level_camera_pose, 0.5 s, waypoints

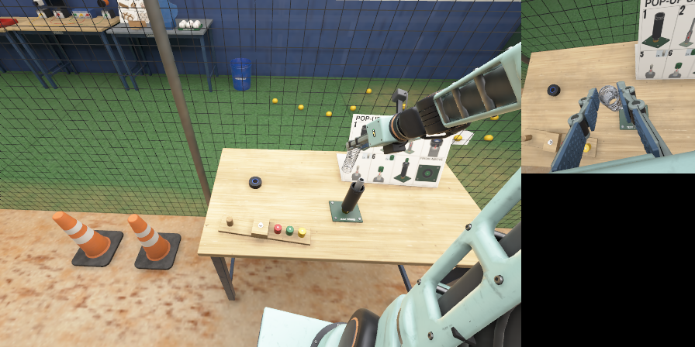R 297 433 517, -10 78 61, 99 0 16, 33. Base. Camera 777, 0 74 68, 100 0 0
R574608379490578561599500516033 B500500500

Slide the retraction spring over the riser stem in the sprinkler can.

R586610378497578562600499506027
